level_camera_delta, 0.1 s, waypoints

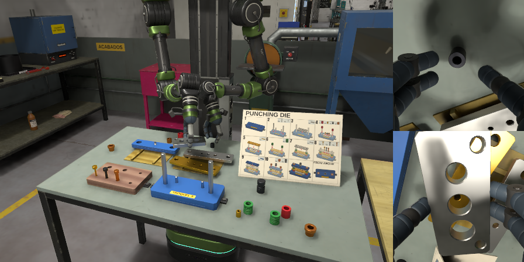R -42 514 1083, -7 100 0, -12 -1 99, 54, tips 0 -35 145, 12 36 146, -12 36 147. L 66 605 1299, -5 100 7, 56 9 -83, 40, tips 0 29 146, 12 -28 146, -12 -28 146. Base. Camera 1540, -1 40 92, 100 2 0

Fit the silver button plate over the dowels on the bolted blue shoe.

R513498431499513500485t500532489i500471492m500471492 L500500500500500500499t500500500i500500500m500500500 B500500500
